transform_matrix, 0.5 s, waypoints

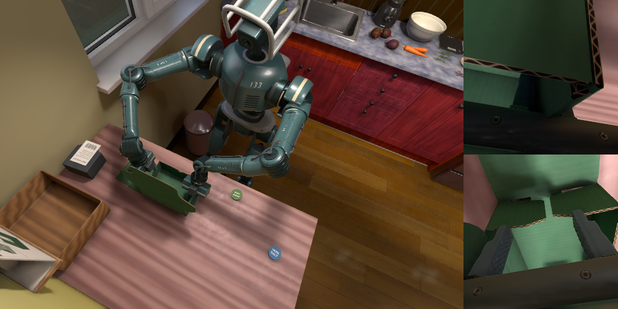R 541 -173 82, -1 12 -99, -99 -14 -1, 71. L 525 39 24, 49 6 -87, -11 99 1, 12. Base. Camera 798 298 1047, -49 -20 -85, -52 85 9
right matrix: 0.141 -0.990 -0.006 0.541 -0.983 -0.140 0.121 -0.173 -0.121 -0.011 -0.993 0.082; gripper: 0.071
left matrix: -0.863 -0.105 0.495 0.525 -0.088 0.994 0.058 0.039 -0.498 0.006 -0.867 0.024; gripper: 0.012
base: 0.000 0.000 0.000

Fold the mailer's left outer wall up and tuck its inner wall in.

right matrix: 0.142 -0.990 -0.013 0.544 -0.982 -0.143 0.121 -0.173 -0.122 -0.005 -0.993 0.079; gripper: 0.070
left matrix: -0.862 -0.105 0.496 0.528 -0.088 0.994 0.058 0.039 -0.499 0.006 -0.867 0.020; gripper: 0.011
